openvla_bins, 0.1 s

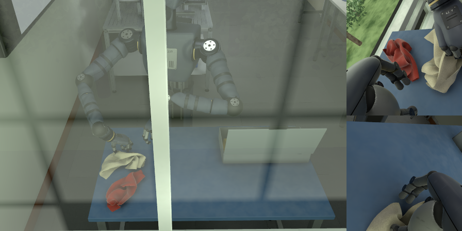R -269 184 1827, -1 80 60, 86 -30 41, 44, tips 15 17 124, 24 76 125, 6 77 125, -10 41 66, -22 39 60. L -104 112 1711, 2 80 60, 67 -46 59, 36, tips 15 -21 124, 23 -72 125, 6 -72 125, -10 -40 66, -22 -39 59. Base. Camera 1272, -2 -80 -60

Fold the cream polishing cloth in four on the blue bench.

128 131 130 128 128 128 118 128 128 128 128 128 128 128 128 128 128 128 128 128 128 128 128 128 128 128 128 128 95 128 128 128 128 128 128 128 128 128 128 128 128 128 128 128 128 128 128
